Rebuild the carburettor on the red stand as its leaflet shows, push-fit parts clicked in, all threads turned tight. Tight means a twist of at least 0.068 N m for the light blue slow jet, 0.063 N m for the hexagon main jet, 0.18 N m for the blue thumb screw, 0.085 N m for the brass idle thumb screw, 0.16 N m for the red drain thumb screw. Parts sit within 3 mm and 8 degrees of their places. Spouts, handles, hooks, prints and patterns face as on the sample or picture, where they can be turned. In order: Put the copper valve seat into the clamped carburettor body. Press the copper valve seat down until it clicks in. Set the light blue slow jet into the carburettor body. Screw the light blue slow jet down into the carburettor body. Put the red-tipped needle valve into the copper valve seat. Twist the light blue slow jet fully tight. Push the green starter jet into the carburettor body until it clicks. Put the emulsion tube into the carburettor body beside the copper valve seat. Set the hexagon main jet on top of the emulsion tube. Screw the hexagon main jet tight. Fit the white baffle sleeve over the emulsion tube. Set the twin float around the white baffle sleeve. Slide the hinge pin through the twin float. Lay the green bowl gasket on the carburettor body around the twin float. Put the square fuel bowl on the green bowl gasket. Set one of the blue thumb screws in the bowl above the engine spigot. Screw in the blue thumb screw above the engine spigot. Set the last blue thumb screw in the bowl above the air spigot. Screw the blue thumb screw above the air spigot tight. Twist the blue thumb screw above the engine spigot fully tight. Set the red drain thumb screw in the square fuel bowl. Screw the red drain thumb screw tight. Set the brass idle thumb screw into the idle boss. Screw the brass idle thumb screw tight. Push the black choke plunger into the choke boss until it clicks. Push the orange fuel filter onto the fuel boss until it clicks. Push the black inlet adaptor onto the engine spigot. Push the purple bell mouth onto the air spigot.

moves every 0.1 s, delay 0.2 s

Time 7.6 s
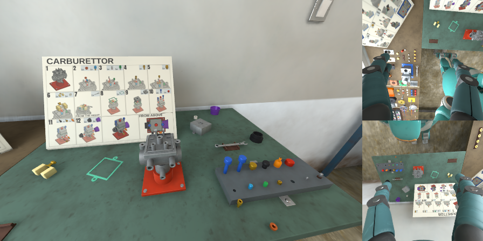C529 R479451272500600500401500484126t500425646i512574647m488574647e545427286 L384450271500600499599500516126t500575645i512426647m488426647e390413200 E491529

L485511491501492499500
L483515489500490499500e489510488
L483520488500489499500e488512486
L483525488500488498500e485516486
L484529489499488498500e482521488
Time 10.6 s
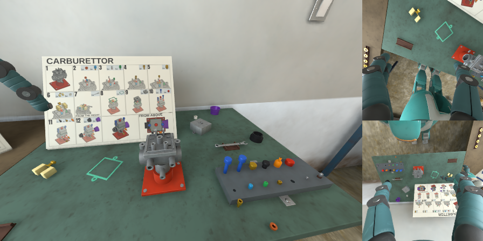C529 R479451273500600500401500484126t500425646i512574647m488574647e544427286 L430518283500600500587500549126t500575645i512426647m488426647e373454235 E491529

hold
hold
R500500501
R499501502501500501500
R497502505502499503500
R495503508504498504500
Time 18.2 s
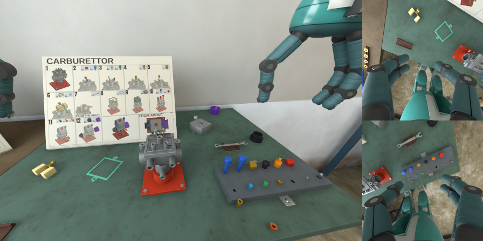C529 R549518302500600500598500481081t500449647i512547648m488547648e617451273 L430518283500600500588500548044t500529644i512468646m488468646e373454236 E491529

hold
Rt500493498i500507498m500507498
Rt500498500i500505499m500505499
Rt500497499
Rt500499500 Lt500512504i500495502m500495502
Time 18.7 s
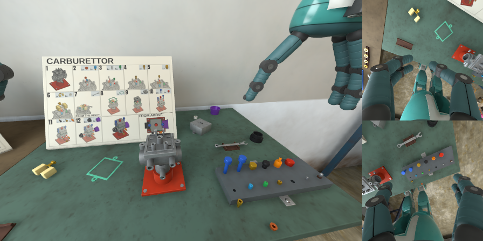C529 R549518302500600500598500481126t500426646i512571647m488571647e617451273 L430518283500600500588500548031t500522642i512473645m488473645e373454236 E491529

Lt500520504i500487502m500487502
Lt500526503i500480501m500480501
Li500483500m500483500
R500501499t500502500i500498500m500498500
R498513492500493500500t500510500i500490500m500490500
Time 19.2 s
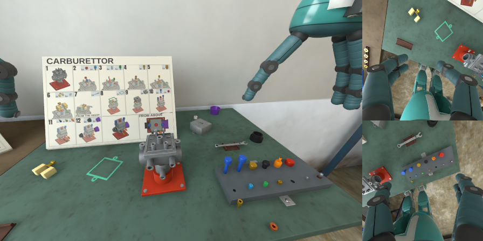C529 R549518302500600500598500481126t500425646i512574647m488574647e617451273 L430518283500600500588500548066t500543646i512459647m488459647e373454236 E491529

R495529482500482500500t500511500i500488500m500488500
R492539476501476500500t500511500i500489500m500489500
R492541474501475500500t500508499i500490499m500490499
R492541474500475500500t500507500i500489500m500489500
R492541474500475500500t500505500i500489500m500489500
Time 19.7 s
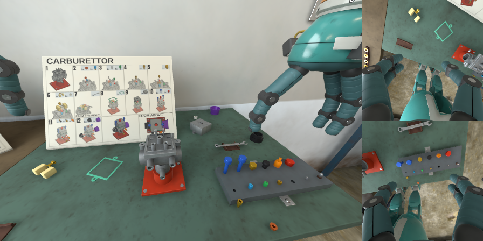C529 R546530294500600500600500508107t500437646i512561647m488561647e617456274 L430518283500600500588500548080t500549646i512452646m488452646e373454236 E491529

R492541474500475500500t500506500i500488500m500488500
R492541474500475500500t500507500i500489497m500489497
R493537477500478500500t500508499i500489492m500489492
R494532480500481500500t500508499i500488486m500488486e491521507
R496525488500488500500t500508498i500488487m500488487e493515505
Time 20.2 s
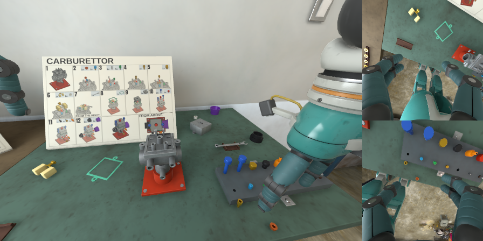C529 R542553280500600500585500552080t500447646i512544645m488544645e614469279 L430518283500600500588500548080t500549646i512452646m488452646e373454236 E491529

R498520494500495500500t500509494i500489491m500489491e496512502
R500512498500499500500t500509491i500489496m500489496e498508501
Rt500511487i500490499m500490499
R500501500t500511489i500489499m500489499
Rt500509493i500495500m500495500
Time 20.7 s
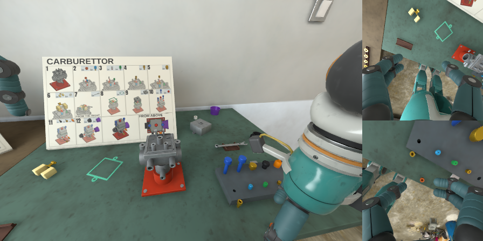C529 R541564275500600500576500564048t500461639i512526631m488526631e611478281 L431518283500600500588500548080t500549646i512452646m488452646e373454236 E491529

Rt500507497i500495500m500495500
Rt500506499
Rt500505500
Rt500507500
Rt500506500
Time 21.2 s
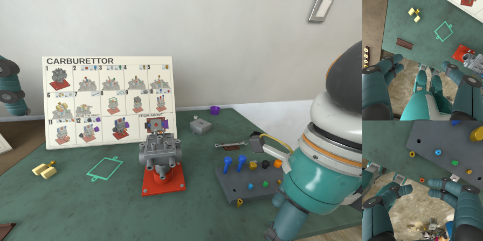C529 R541563276500600500577500564027t500474629i512518631m488518631e611478281 L430518283500600500588500548080t500549646i512452646m488452646e373454236 E491529

Rt500505500
Rt500501500i500499500m500499500
Rt500503499i500496499m500496499
Rt500500499i500499500m500499500
Rt500502500i500501500m500501500
Ri500502500m500502500
hold
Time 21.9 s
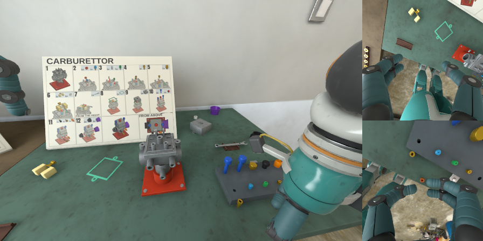C529 R541563276500600500577500564017t500481629i512516630m488516630e611478281 L430518283500600500588500548080t500549646i512452646m488452646e373454236 E491529

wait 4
R499508501
R498515502
R498516501
R499512501
R499509500
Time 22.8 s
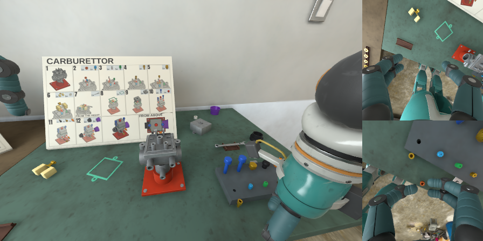C529 R540567276500600500577500564017t500482629i512517630m488517630e610480281 L430518283500600500588500548080t500549646i512452646m488452646e373454236 E491529

R500506500
hold
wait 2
Rt500505500i500495500m500495500
hold
Rt500505500
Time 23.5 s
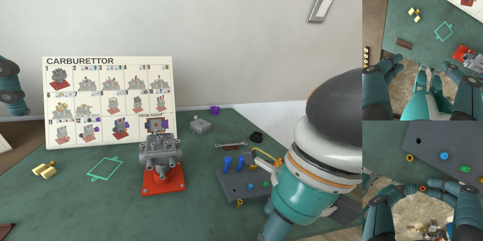C529 R540571276500600500577500564017t500482629i512517630m488517630e609483281 L430518283500600500588500548080t500549646i512452646m488452646e373454236 E491529

Rt500504500i500495500m500495500
Ri500495500m500495500
Rt500503500i500495500m500495500
Rt500504500i500495500m500495500
Rt500499500i500500499m500499500
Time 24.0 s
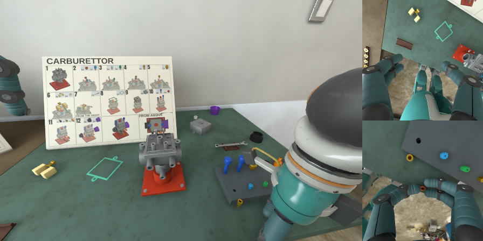C529 R540571276500600500577500564004t500488629i512510631m488510631e609483281 L430518283500600500588500548080t500549646i512452646m488452646e373454236 E491529

Rt500502499i500498499m500498499
Ri500498499m500498499
R500498500t500503499
R500493500t500502499m500498499
R497486502t500502499i500498500m500498499
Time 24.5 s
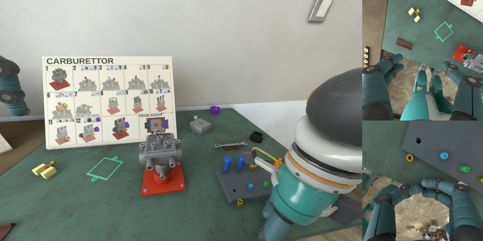C529 R540571276500600500577500564000t500491629i512506630m488506630e609483281 L430518283500600500588500548080t500549646i512452646m488452646e373454236 E491529

R492478505t500502499m500498499
R482473510502501500500t500502499
R469471516503502501500t500502499i500498499m500498499
R461471520504502501500e467488521
R459471522504503501500
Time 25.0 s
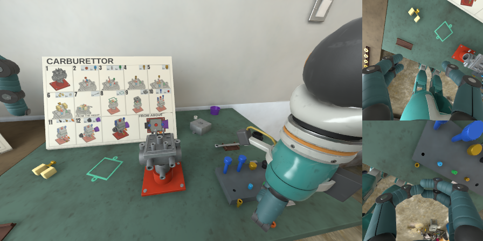C529 R534560279500600502577499563000t500493628i512504630m488504629e607479284 L430518283500600500588500548080t500549646i512452646m488452646e373454236 E491529

R459470522505503501500t500501500i500499500m500500501
R459471521505503501500t500500501i500500501
R459471522505502501500
R459471522504502501500m500499500
R459470522504503501500t500503499i500498499m500498499
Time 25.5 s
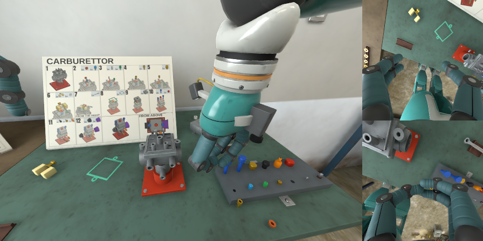C529 R512544291498599511580495559000t500493629i512504630m488504630e588473294 L430518283500600500588500548080t500549646i512452646m488452646e373454236 E491529

R459470522505503501500t500503498i500497498m500497498
R463479520505502501500t500503498
R469494517504502501500t500501500i500499500m500499500
R477507513503502501500
R488515506
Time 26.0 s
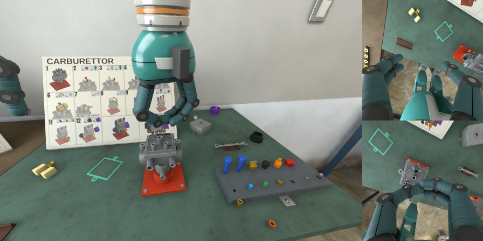C529 R491531302497598518583492555000t500494628i512503630m488503630e569466298 L431518283500600500588500548080t500549646i512452646m488452646e373454236 E491529

R496514502
hold
hold
hold
hold
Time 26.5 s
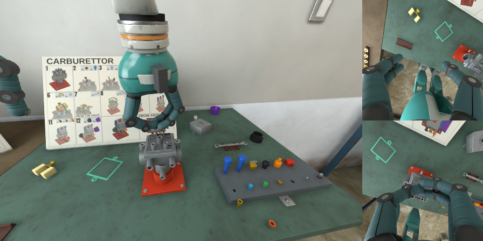C529 R486536305497598520584491554000t500494629i512504631m488504630e562469298 L430518283500600500588500548080t500549646i512452646m488452646e373454236 E491529

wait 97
R517496492498498500500
R533495483496497499500t500498500i500503500m500502500
R542505479495497499500t500492500i500509500m500508500e538498496
R543518478495497499500t500489500i500512500m500512500e539505493
R543524478495498499500i500511500m500511500e539510491
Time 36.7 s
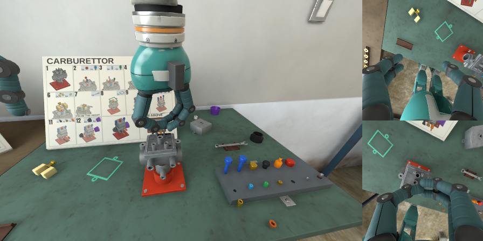C529 R493534301497598518583492556000t500494629i512504631m488504630e569468298 L431518283500600500588500548080t500549646i512452646m488452646e373454236 E491529

R543524478495498499500
R544526477495497498500i500503500
R544524478495497499500
R543524478495497499500
R543525478495497499500
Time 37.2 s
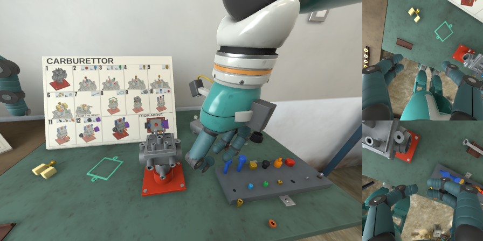C529 R516546289498600509580496561016t500483629i512516631m488516630e591472293 L431518283500600500588500548080t500549646i512452646m488452646e373454236 E491529

R538522481496498499500
R530519485497498499500
R518518490
R508516496
R502510499499500500500
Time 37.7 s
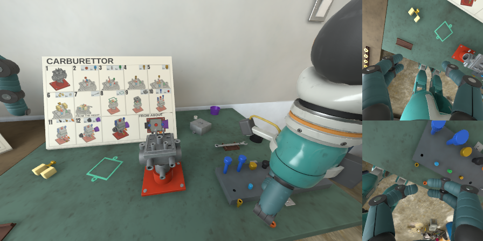C529 R537558279499600501576500564017t500483629i512516631m488516630e609476282 L430518283500600500588500548080t500549646i512452646m488452646e373454236 E491529

hold
hold
hold
hold
R500502501
R500504501e497499502
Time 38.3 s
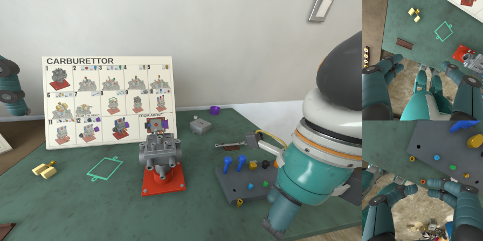C529 R540563277499600500576501565017t500483629i512516631m488516630e611479281 L430518283500600500588500548080t500549646i512452646m488452646e373454236 E491529

R500505500
R500505500
R500505499
R500505500500500499500
R500506500
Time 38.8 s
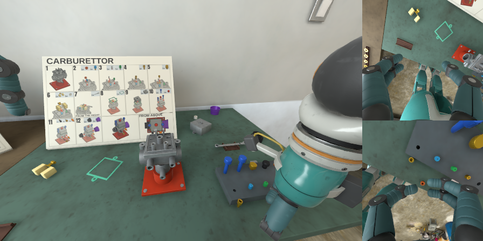C529 R540565278499600500576501565017t500483629i512516631m488516630e610479281 L430518283500600500588500548080t500549646i512452646m488452646e373454236 E491529

R500506500
R500505500500501500500
R500505500
R500505500
R500505500
